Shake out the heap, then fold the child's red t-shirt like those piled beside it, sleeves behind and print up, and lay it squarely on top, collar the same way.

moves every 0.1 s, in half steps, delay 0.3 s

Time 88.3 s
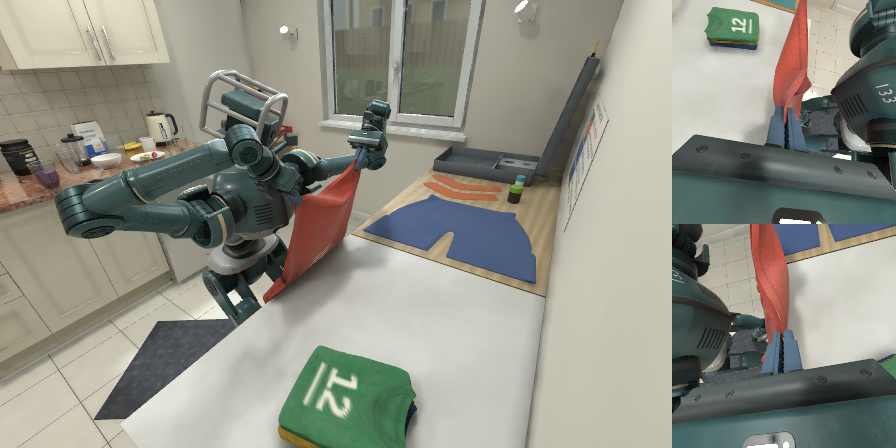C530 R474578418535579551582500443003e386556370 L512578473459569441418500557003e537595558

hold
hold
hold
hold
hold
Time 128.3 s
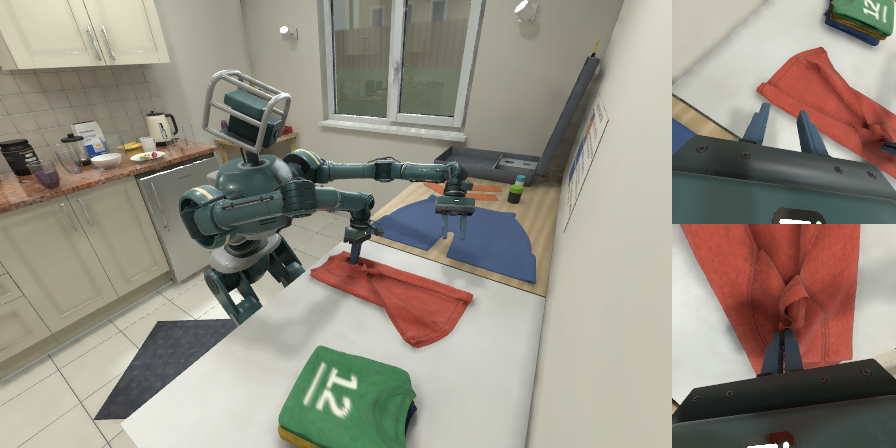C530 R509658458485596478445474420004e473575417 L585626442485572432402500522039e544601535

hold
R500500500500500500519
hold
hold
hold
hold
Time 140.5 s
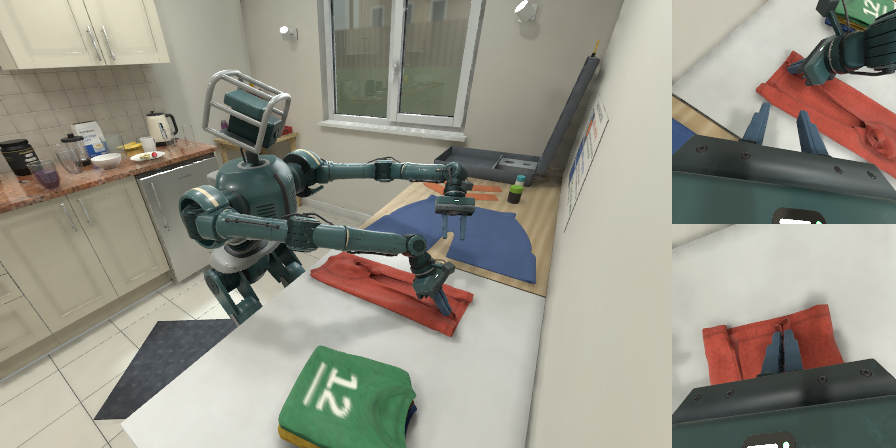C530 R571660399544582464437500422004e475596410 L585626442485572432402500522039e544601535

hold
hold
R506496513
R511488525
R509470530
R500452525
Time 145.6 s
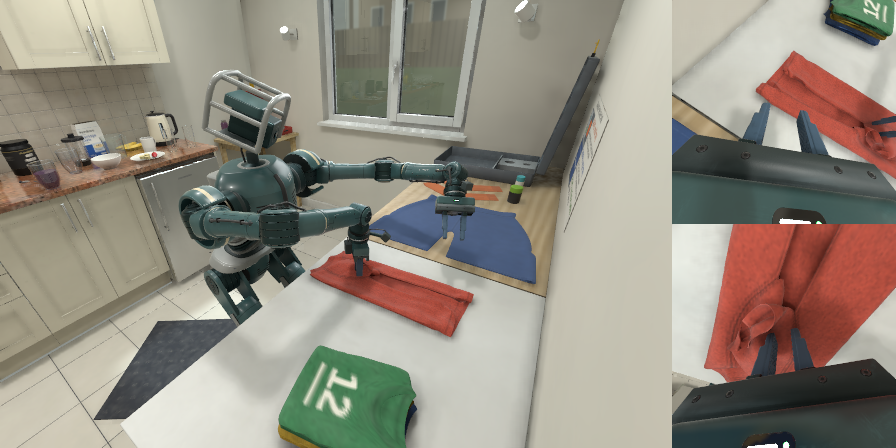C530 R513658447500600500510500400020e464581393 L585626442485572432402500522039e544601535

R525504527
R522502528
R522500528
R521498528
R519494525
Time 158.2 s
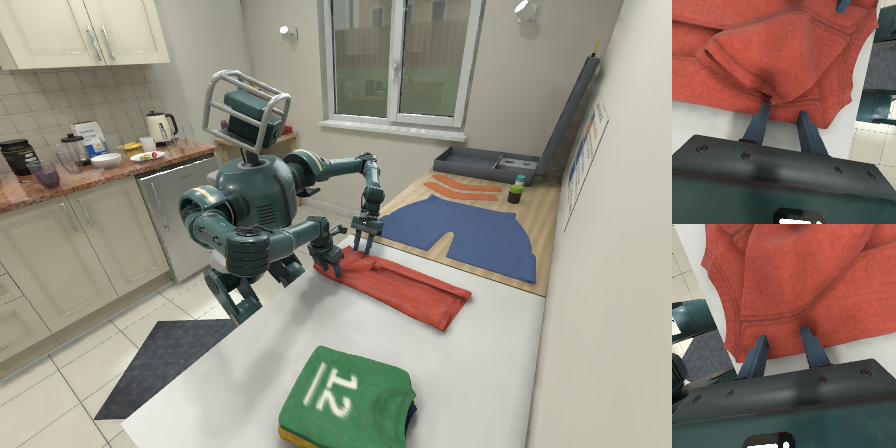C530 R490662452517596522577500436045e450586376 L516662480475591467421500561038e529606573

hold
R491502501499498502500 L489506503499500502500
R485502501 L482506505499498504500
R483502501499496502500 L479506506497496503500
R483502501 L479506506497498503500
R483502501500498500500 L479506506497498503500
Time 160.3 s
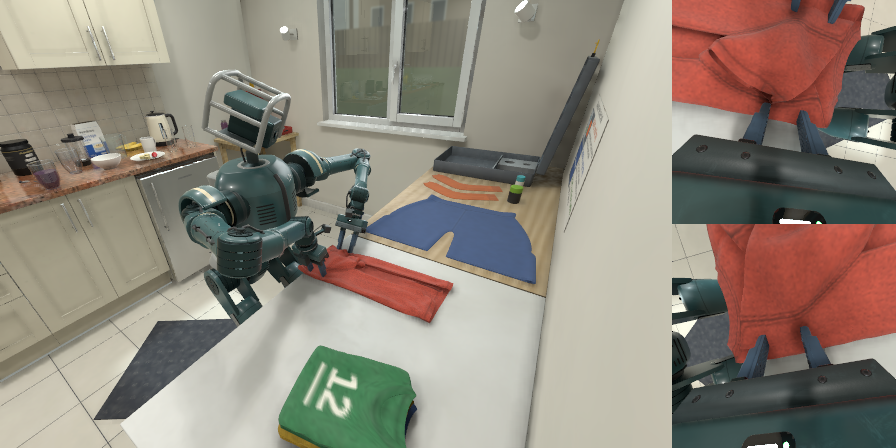C530 R477662453516596523582500443045e447584373 L501661483471585456416499554038e522604582

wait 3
R501486498 L504492506
R502472494 L510476507
R511460485503502499500 L521462500
R523454474503504497500 L532454491501498498500
R537458464506504496500 L545458479
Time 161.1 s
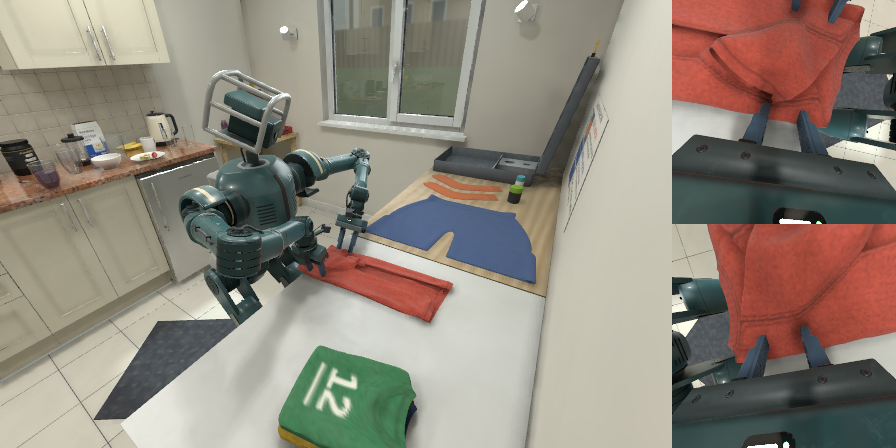C530 R477660453515596523582500443045e446584373 L501661484470585456416499554039e522603582

R545464458508506494497 L550464470500496500500
R551466453509506492500 L553468465
R549468453509506492500 L553468465500496500500
R549468453508506494500e469500486 L554468463498494499500
R551468453508506494500e473500487 L554468463498494499500e524496464
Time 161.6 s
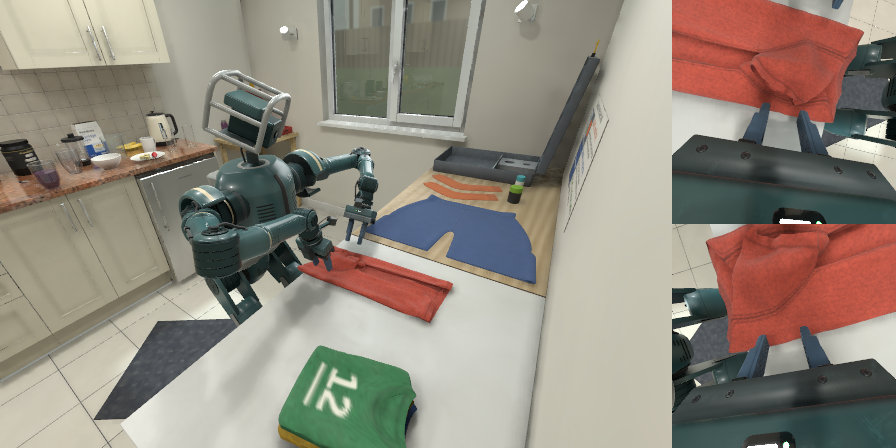C530 R484649445519595526580500440042e437580368 L511650480472585456415499552039e524602580

R551468453509506492500e480504491 L553468465500496500500
R549470451509508492500 L555468465501496498500
R551470453509508492500 L554468463501494498500
R550472455506506494500 L554474463500494500500
R554484456506506496500 L555484461500494500500
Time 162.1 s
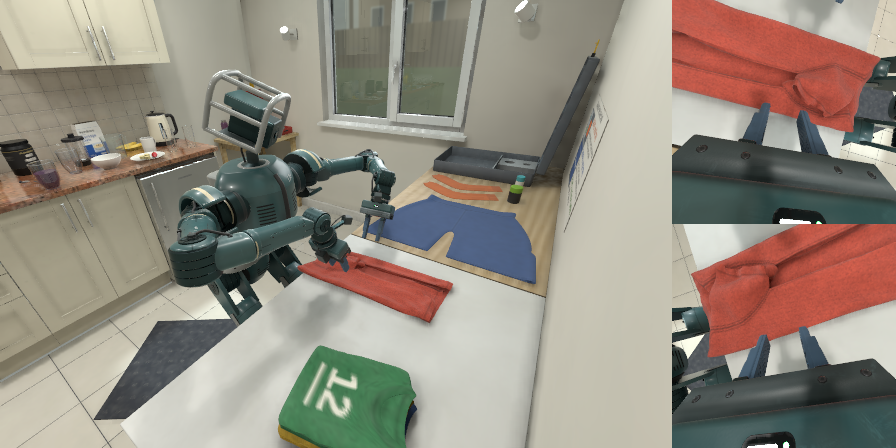C530 R498640432527591533577500436042e429581364 L526641470474585454413499549039e532602570

R556496461503508497500 L555496459501494498500
R560508464500508500500 L554506454501494498500
R561514467497508501500 L555514453503494499500
R563518468497508501500 L558518451503494499500
R563518468497508501500 L556518451503492497500e514500444
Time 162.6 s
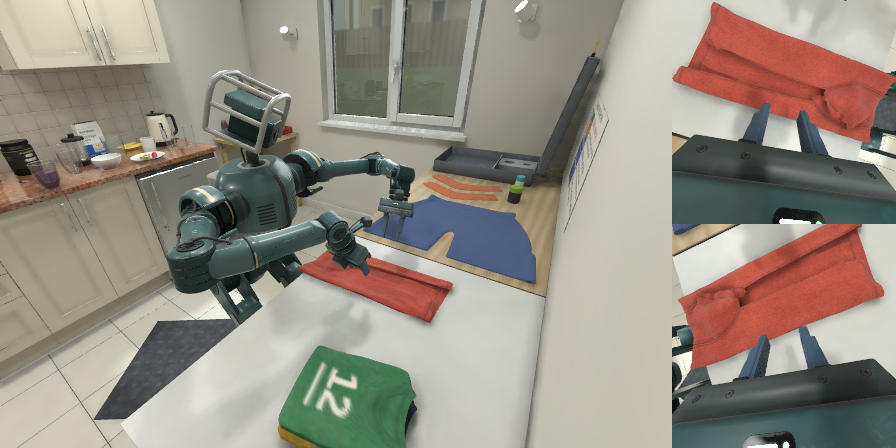C530 R513635420534587536572501431042e429584363 L541636460477585454410499544039e538603558

R563518468497508501500 L556518451503492497500e512500443
R561518467497508501500 L556518451501492498500e510500442
R561520467497508501500 L555520453501492498500
R563516468497508501500 L555518453501494496500
R562518470497508501500 L558518451503494497500
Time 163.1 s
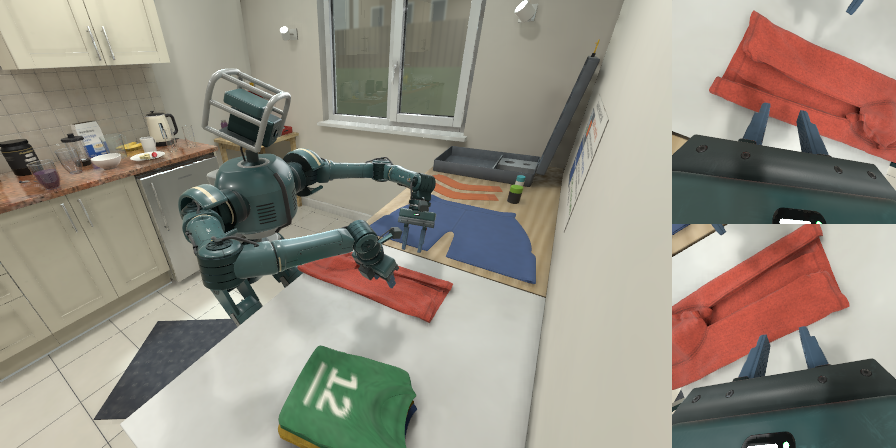C530 R530639411534588532567501426042e441587368 L556640447480587455408499539039e543603542

R560518469497506501500 L555518453503492499500
R550516474497506501500 L544514462
R535510482 L532510472501496498500
R517504493498502499500 L517504487
R507500498
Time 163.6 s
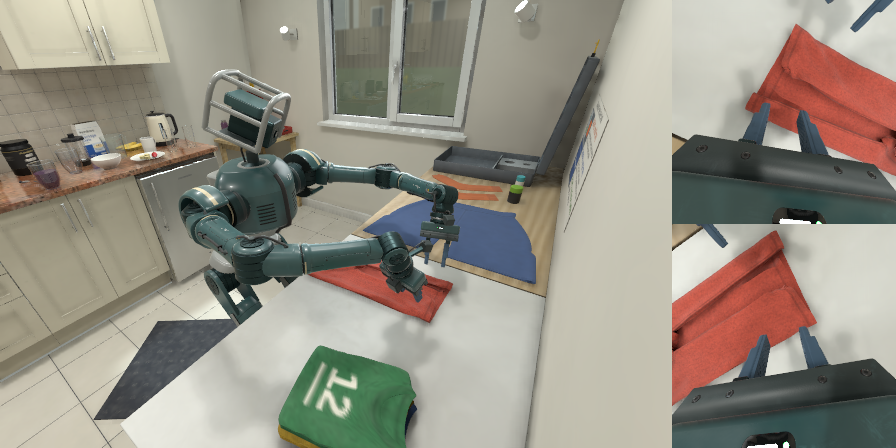C530 R547645402534590528562501422042e454592378 L571645434484588456406499533039e544604523

hold
R500500500
R500502500 L500502500
R504506499503502499500 L504506499499496502500
R513512500506504500500 L509512497498494506500
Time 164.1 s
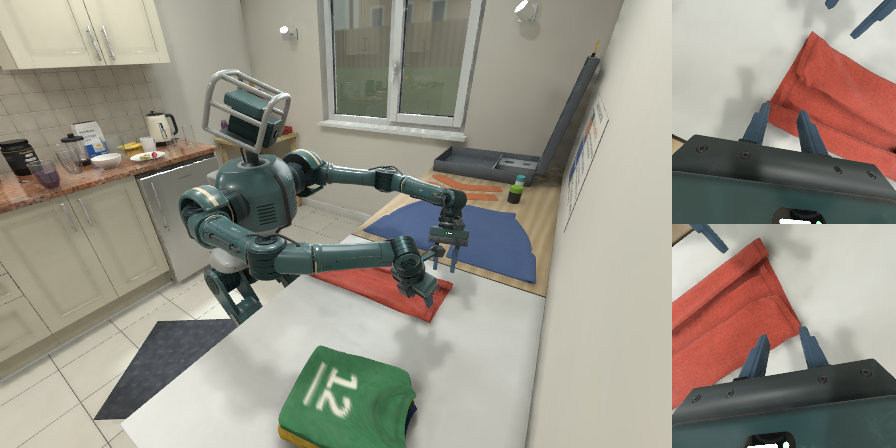C530 R552646399534590527561500421042e458593382 L576646430485588456405500531039e543604517

R520520502509506499500 L513520494497494510500
R523528501511508499500 L517526493494492511500
R523530501513508500500 L518528491494490511500
R520530502511508499500 L515530492497490510500
R515532500507504498500 L512532495498494506500
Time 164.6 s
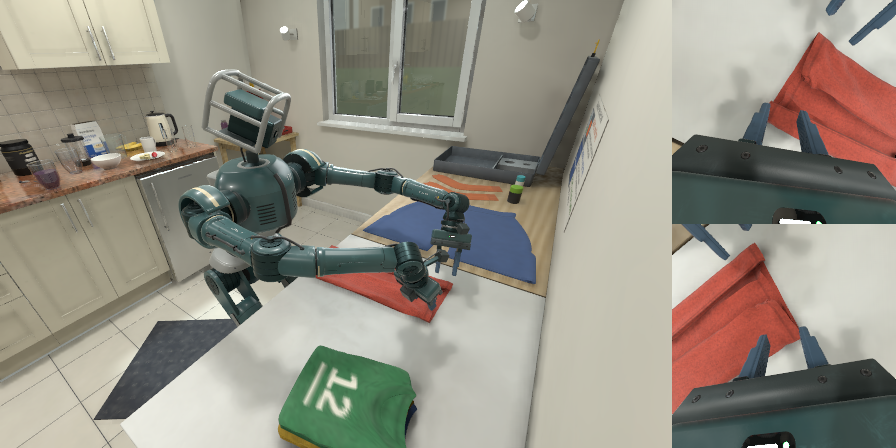C530 R555649399536588530558504418042e460596384 L578650429483587454404496527039e543605516

R511534499 L507532498
R506530500 L504528499500498500500
R502522501 L503520499
L500510500
hold
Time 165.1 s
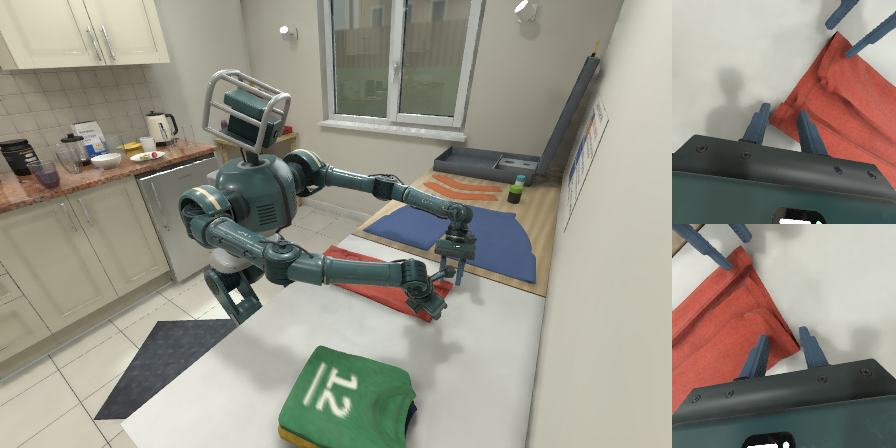C530 R559658400537586535554510417042e464603390 L581658428480585450403490522039e541609511

R500500500
L500502500
hold
R497506501 L497504503
R494510504 L494508504
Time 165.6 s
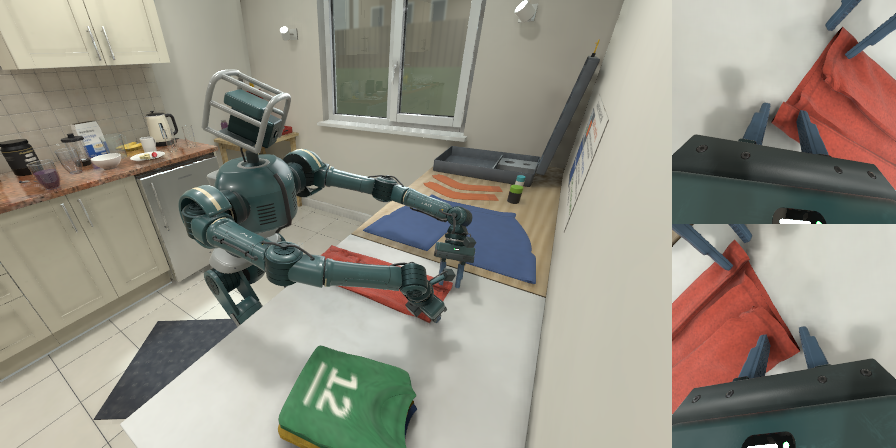C530 R559660400538586534555509417042e464604391 L581660428481585450403491521039e541611511

R495510503 L497510503
R497506501 L500508500
R500506500 L500506500
R500506500 L500506500
R500508500 L500506500
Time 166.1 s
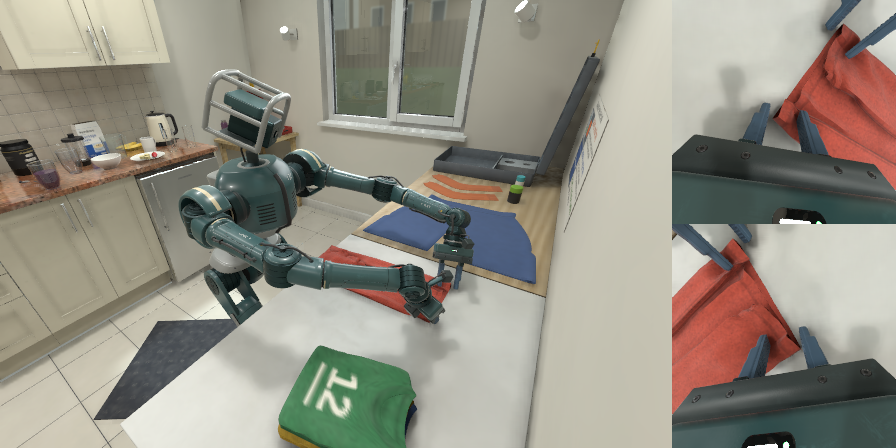C530 R558662400538586534554509417042e464605389 L581662428481585450403491521039e541612512

L500508500
hold
R500508500499500502492 L500508500500500500495
R499508502 L497508501
R496508507500500500490 L493508502501500503490
R496508507 L493508502
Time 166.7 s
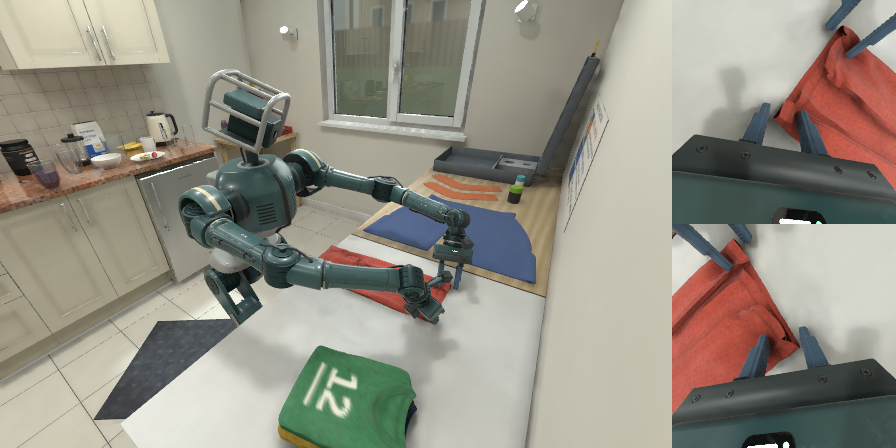C530 R558662400538586534554509417041e464605389 L580662428481584450403491521038e541612512

R496508505499500502494 L495510503502500501493
R496508507 L493508502
R496510505499500502493 L495510503501500498493
R496508507 L492510504
R496510505500500500493 L492510504502500501493
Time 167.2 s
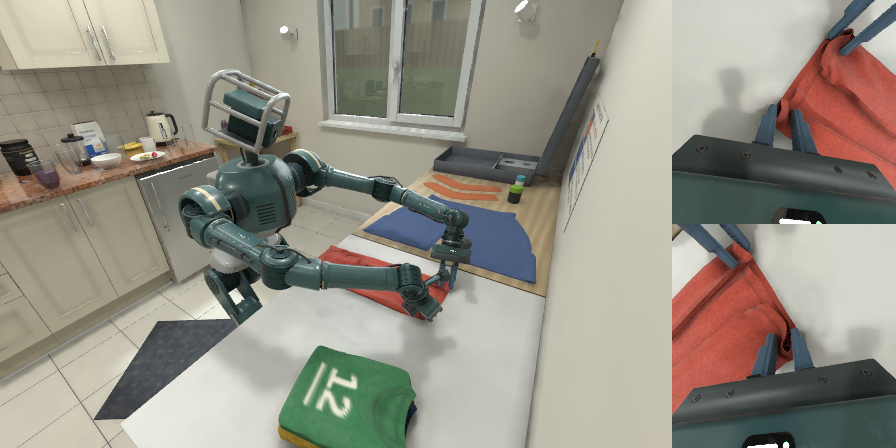C530 R557662402538586534554509416020e462605388 L579662429480584450403490521020e541612514

R496510507500500500493 L491510503502500501493
R494510504 L493510502
L495510503
R497510503
R497510501499500502490
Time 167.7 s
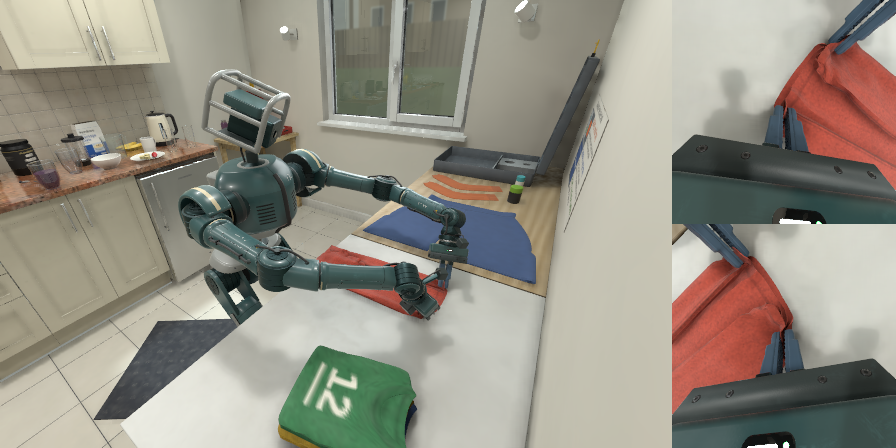C530 R556662403539586534554509416005e461605386 L577662429481584449403491521005e542613516

hold
hold
R497500503499498504500 L497502503
R494490504 L494490504
R492474506 L492474506502502501500
R490460505499498502500 L490460505502502501500
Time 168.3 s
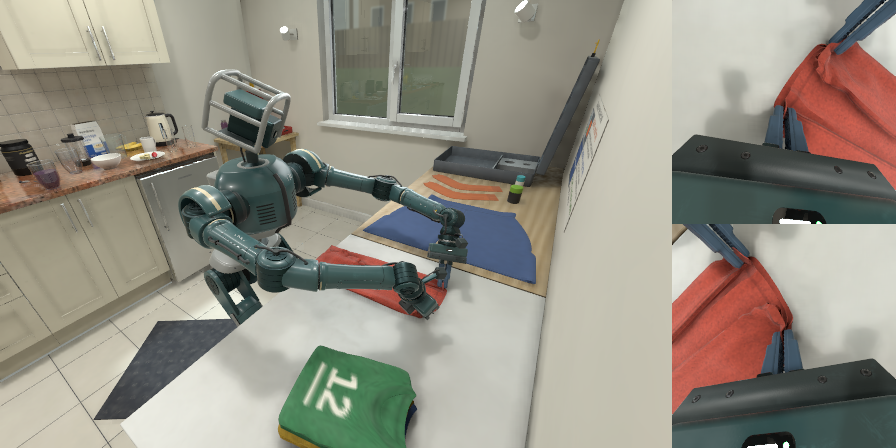C530 R556662404539586534554509416004e461605385 L577662429481584449403491521005e542613517

R489456507500496500500 L489456507500504500500
R489458509499492497500 L489458509499508497500
R485458508497490495500 L484458510497510495500
R482458509498488493500 L482458509496512494500
R482458511496488492500 L484460512496514494500
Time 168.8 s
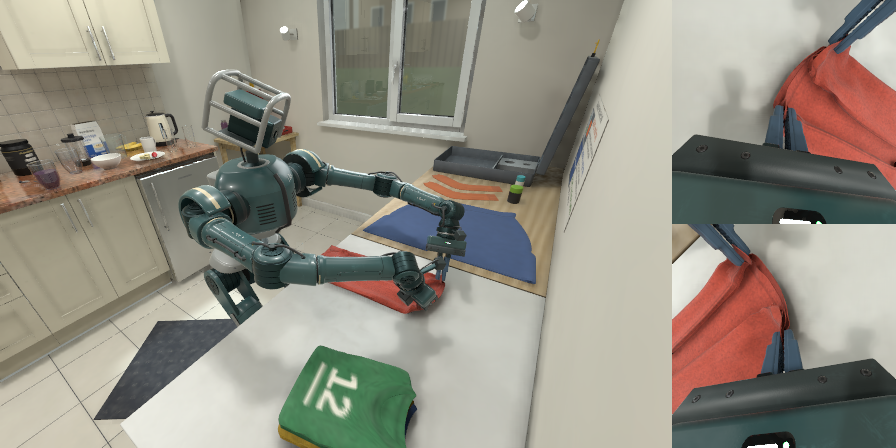C530 R554654405536587534556509417004e459600383 L574654431480585451403491523005e543610520

R484460512496486492500 L482460511496514494500
R482462511498488493500 L482460511495512496500
R479462512497490495500 L481462513495510496500
R479462512499492497500 L479464514499506497500
R476464515 L476464515
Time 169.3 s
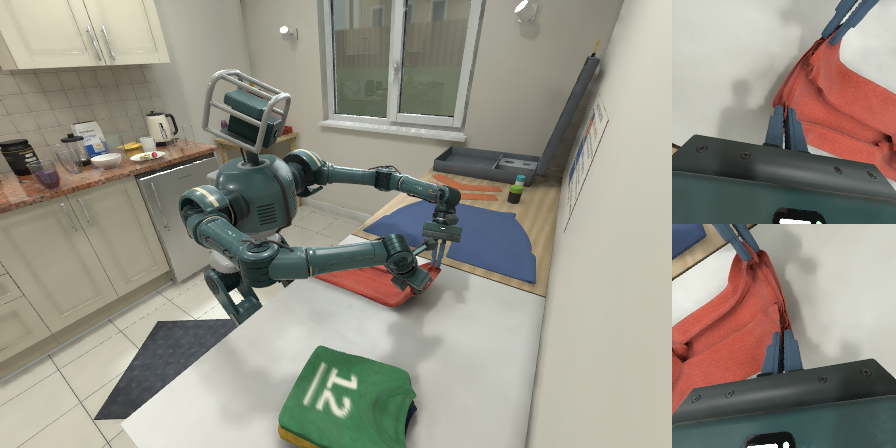C530 R549643408538585536565503424004e454594378 L570643434479584450406497534005e544606526

R474468515500500500500 L476464515
R476466517 L474466515
R476466517 L474468517
R476468515 L476470517
R479476512 L481474513
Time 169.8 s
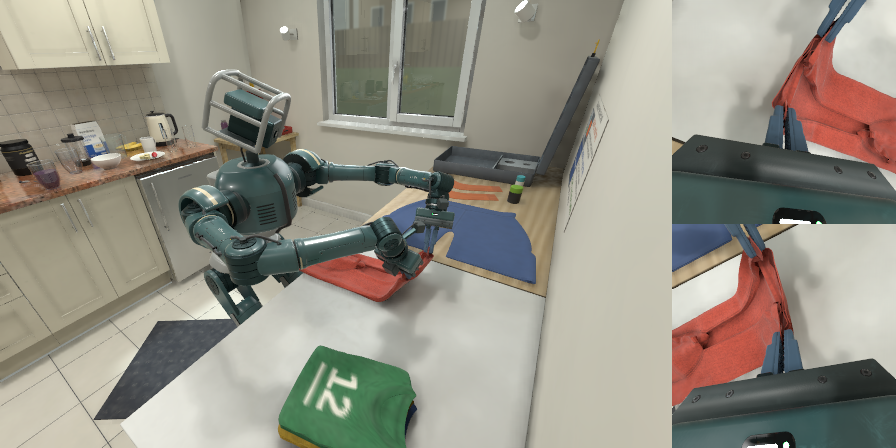C530 R543633411538585537569501427004e449589374 L564633437478583449408499538005e544602532

R484482510 L485480508
R492490504
L497498501
hold
hold
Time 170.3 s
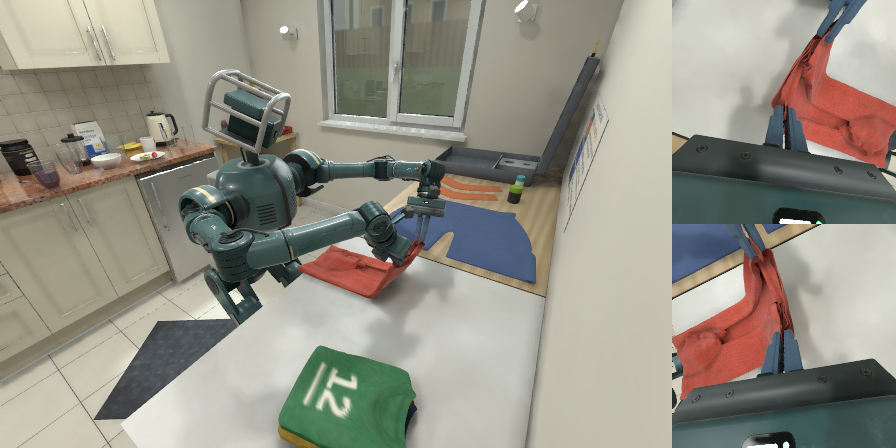C530 R537625415539585537569501427004e445585372 L558625441478583449408499538005e544600536

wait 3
B499500500
B492500500
B480500500
B466500499
L497496503 B454500499
B446499499
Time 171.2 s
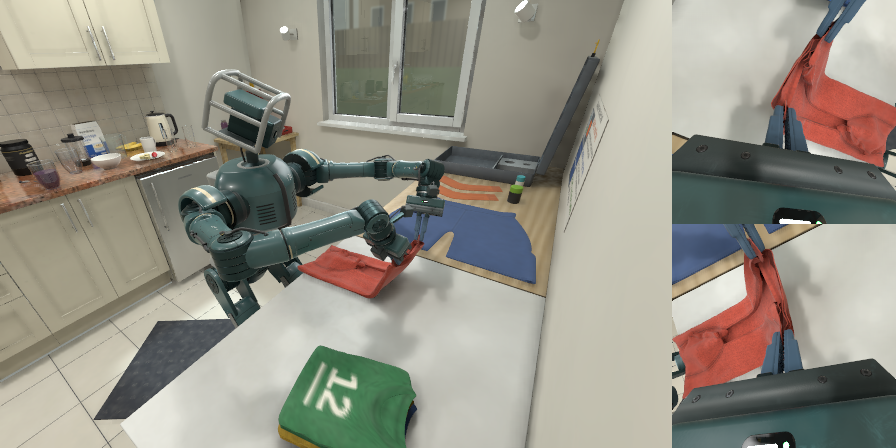C530 R536625416538585537569501427004e444585373 L557625441478583450408499539005e543600537

B441499499
B439500498
B440500498
B445500499
B452500499
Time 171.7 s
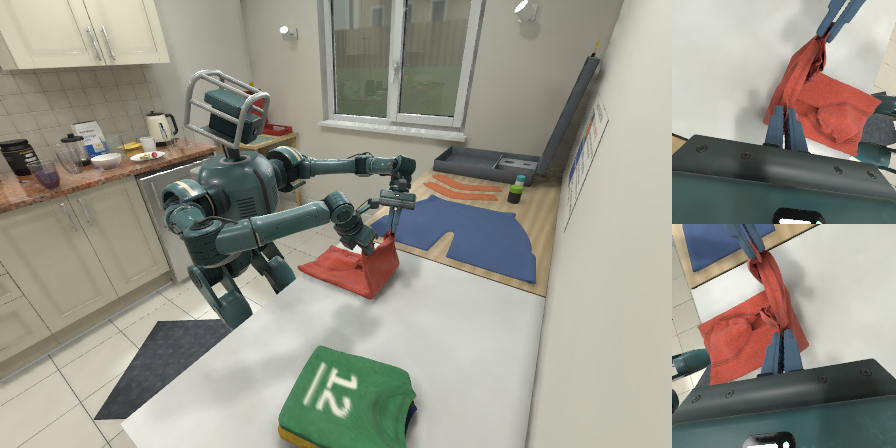C530 R515625430538585537568501427004e423585387 L536625456478583450408499539005e522600551

B462500499
B475500500
B488500500
hold
hold
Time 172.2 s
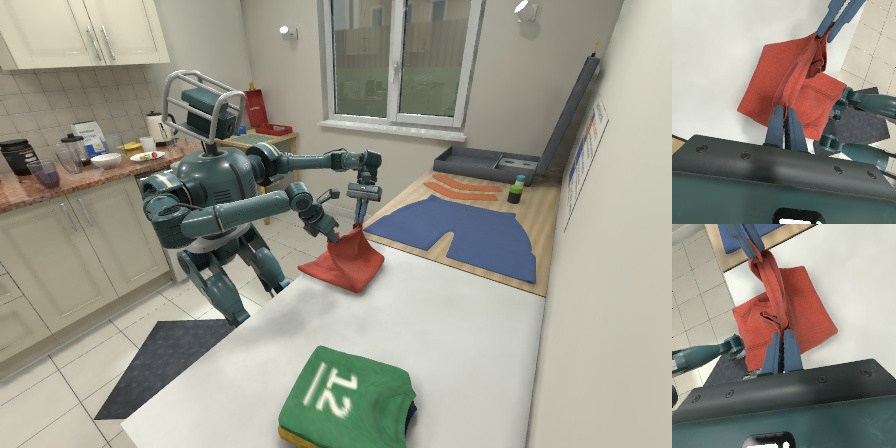C530 R491624446539585537568501427004e399585403 L512625472478583450408499539005e499600567

hold
hold
hold
hold
hold
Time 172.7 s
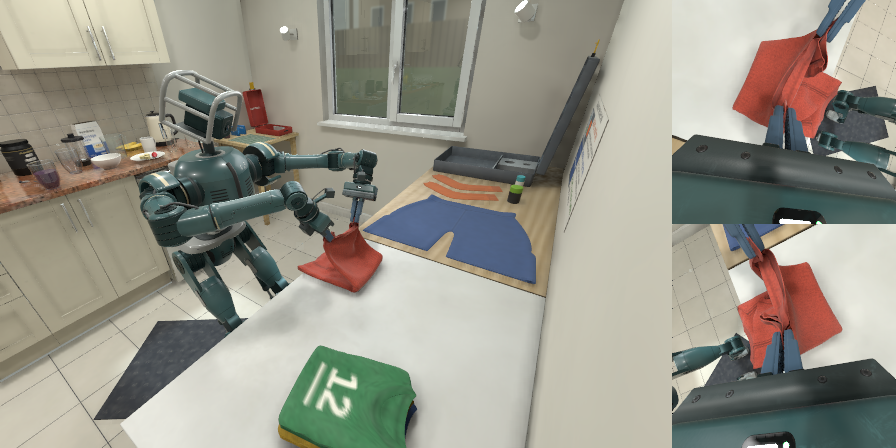C530 R489625448539585537568501427004e397585405 L510625473477583450408499539005e497600569

R497504501497498495500 L497504503497502497500
R494508504495494490500 L494508504492504491500
R491512508495492484500 L491512508487506488500
R488514511492490479500 L490514512484510484500
R488516511491488476500 L488514511485510482500
R488516511493488477500 L488514511485510482500
R488516511493488477500 L488516511482510484500
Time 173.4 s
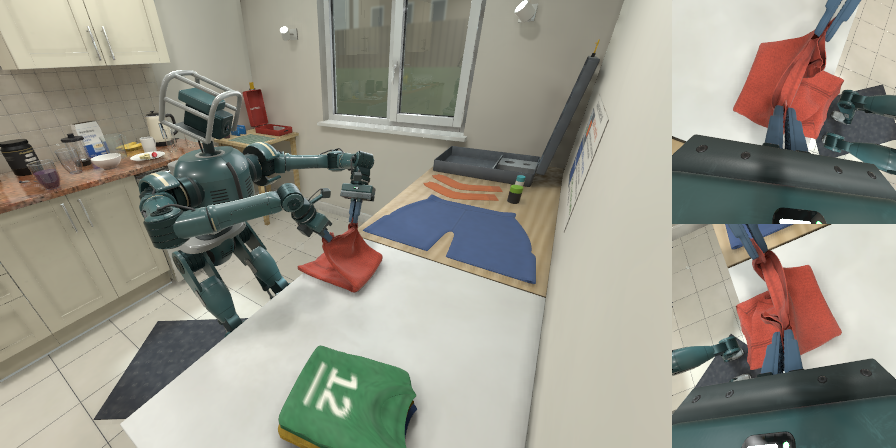C530 R488626449543583536570494429004e394586403 L509627474481582446409506542005e496602573

R488516511491490476500 L488516511482510484500
R488516513491490476500 L488516511485510482500
R486514512491488476500 L488516511485510482500
R486514512491488476500 L488516511483510482500
R488516511491488476500 L486514510482510484500
